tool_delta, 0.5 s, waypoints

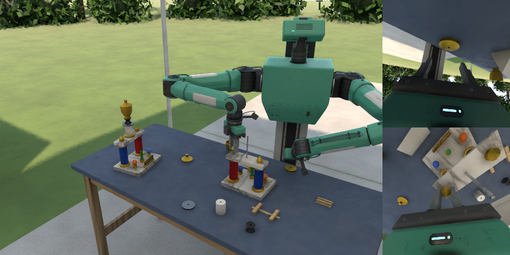R 168 685 1268, 0 100 0, 38 0 -92, 23. L 464 808 1375, 5 67 74, -100 0 7, 72. Base. Camera 869, -1 42 91, 100 3 0

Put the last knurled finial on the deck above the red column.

R500501504500500500477 L500500500 B500500500
